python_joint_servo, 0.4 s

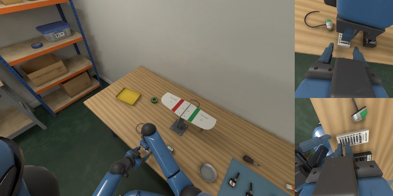R joints -39 12 89 -1 -99 -17, 417 59 63, 3 1 -100, 83 -55 2, 13. L joints -15 -30 111 24 -34 -32, 378 86 48, 65 -41 -64, -53 -85 0, 64. Torso joints 748. Base. Camera 108 14 872, 66 11 -75, 16 -99 0
right.servo_j([-0.689, 0.203, 1.556, -0.010, -1.733, -0.297])
right.gripper.move(0.013)
left.servo_j([-0.254, -0.524, 1.933, 0.421, -0.601, -0.552])
left.gripper.move(0.064)
torso.move(0.748)
base.move(0.000, 0.000, 0.000)

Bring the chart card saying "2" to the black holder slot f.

right.servo_j([-0.687, 0.223, 1.527, 0.002, -1.748, -0.333])
left.servo_j([-0.268, -0.525, 1.933, 0.394, -0.590, -0.516])
